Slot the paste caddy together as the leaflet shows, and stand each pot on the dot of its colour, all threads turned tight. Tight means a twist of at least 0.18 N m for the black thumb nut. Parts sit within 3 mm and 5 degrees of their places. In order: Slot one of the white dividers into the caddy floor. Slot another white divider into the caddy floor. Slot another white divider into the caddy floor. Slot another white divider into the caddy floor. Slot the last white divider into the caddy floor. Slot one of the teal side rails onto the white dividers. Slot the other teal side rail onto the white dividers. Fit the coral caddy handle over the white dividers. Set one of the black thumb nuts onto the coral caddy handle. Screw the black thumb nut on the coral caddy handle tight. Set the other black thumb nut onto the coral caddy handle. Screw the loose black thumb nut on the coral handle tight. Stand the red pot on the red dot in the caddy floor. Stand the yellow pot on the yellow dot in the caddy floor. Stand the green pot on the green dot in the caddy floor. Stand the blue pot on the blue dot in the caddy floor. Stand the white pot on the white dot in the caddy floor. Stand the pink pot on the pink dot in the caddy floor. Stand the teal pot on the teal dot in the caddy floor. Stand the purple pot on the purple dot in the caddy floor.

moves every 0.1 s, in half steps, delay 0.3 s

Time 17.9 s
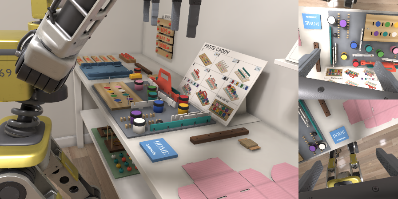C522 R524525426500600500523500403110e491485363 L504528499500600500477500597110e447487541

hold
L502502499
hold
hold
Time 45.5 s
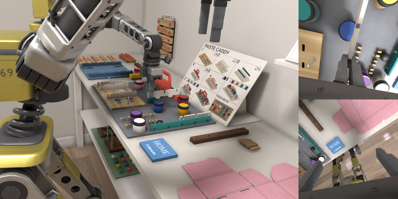C522 R538525413500600500503500400110e494488359 L509602510501600500540499408005e457530562

L419506567
L420508565
L420512565
L419514567
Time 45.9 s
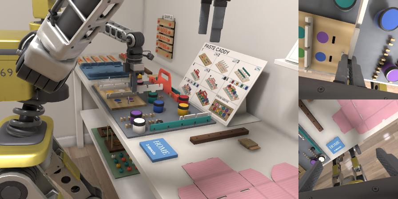C522 R538525413500600500503500400110e494488359 L489602526500600499540499408005e432536570

L421514568e384542462
L422514564e395542453
L428518559e406534449
L450530540e439514465
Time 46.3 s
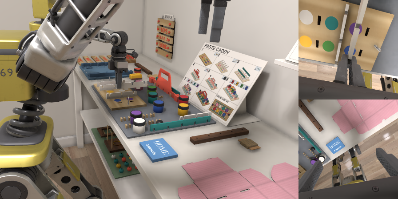C522 R538525413500600500503500400110e494488359 L471605540500600499540499408005e404544567

L473538522e476504483
L491530510
L499516502
L500508500
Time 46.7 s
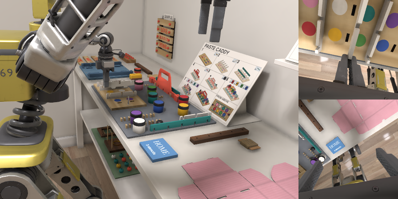C522 R538525413500600500503500400110e494488359 L456609552500600499540499408005e384551557

hold
L500502500
hold
hold
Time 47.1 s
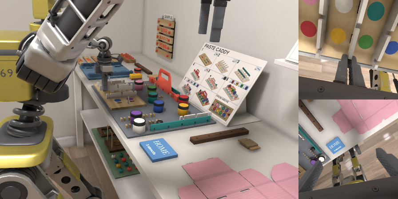C522 R538525413500600500503500400110e494488359 L455614553500600500540500408005e384551557

hold
L502504499
L502508499
L500510500
L500510500
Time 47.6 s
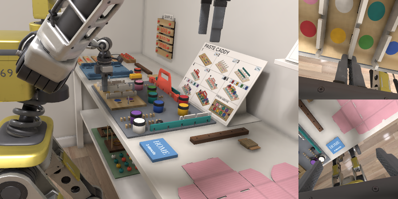C522 R538525413500600500503500400110e494488359 L455614553500600500540500408005e384551557

L500506500
L499506502
L499508502
L500510500
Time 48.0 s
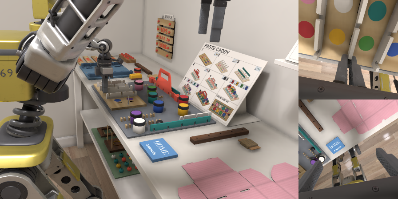C522 R538525413500600500503500400110e494488359 L455616553500600500540500408005e384551557

L501506498
L500504500
L500504500
hold
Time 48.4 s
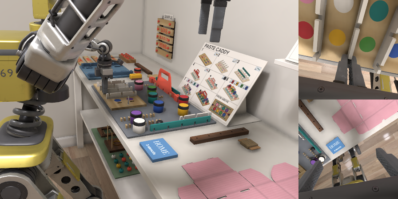C522 R538525413500600500503500400110e494488359 L455617553500600500540500408005e384550557

hold
L500502500500500500510
hold
hold
hold
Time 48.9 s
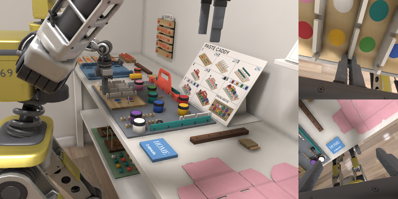C522 R538525413500600500503500400110e494488359 L455618553500600500540500408005e385550558

L500486500
L501462498
L512436493e508508502
L529422485498500499500e525504515
